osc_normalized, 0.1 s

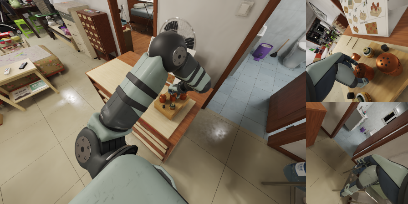R 346 -461 287, 1 0 -100, 100 -4 1, 81, tips 13 -10 103, 18 89 104, 3 90 105, -11 90 102. L 525 254 121, 0 0 -100, -18 -98 0, 28, tips 13 -11 104, 13 -67 105, 6 -36 62, -8 -34 55. Base. Head 43 52. Camera 110 50 617, 45 42 -79, 68 -73 0

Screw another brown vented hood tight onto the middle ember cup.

[0.000, 0.000, 0.000, 0.000, 0.000, 0.000, -1.00, 0.000, 0.000, 0.000, 0.000, 0.000, 0.000, 0.000, 0.000, 0.000, 0.000, 0.000, 0.000, -0.001, 0.001, -0.003, 0.000, 0.000, 0.000, 0.44, 0.000, -0.007, 0.000, 0.000, -0.012, 0.000, 0.000, 0.000, 0.000, 0.000, 0.000, 0.000, 0.000, 0.000, 0.000, 0.000, 0.000]
